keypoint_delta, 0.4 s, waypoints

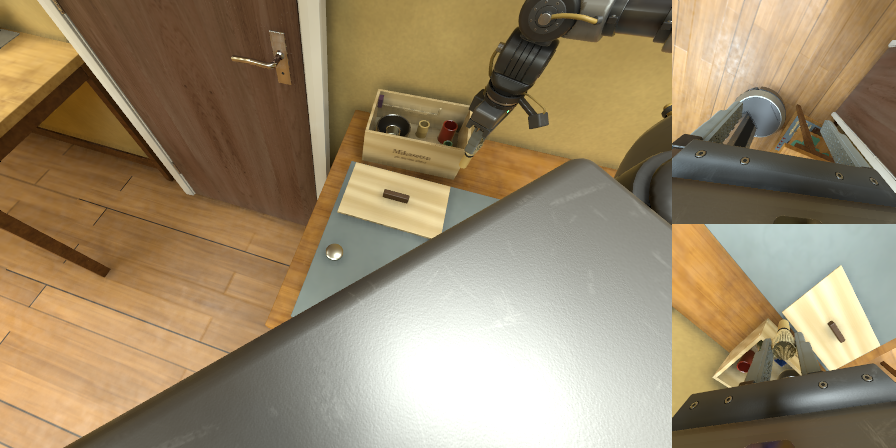R 318 536 494, 0 100 0, -69 -1 -72, 31. L -502 422 64, 0 100 0, 5 0 100, 110. Base. Head -30 62. Camera 739, 0 88 47, 100 0 0

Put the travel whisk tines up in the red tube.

R507484578482499473517500527 L500499500 B500500500
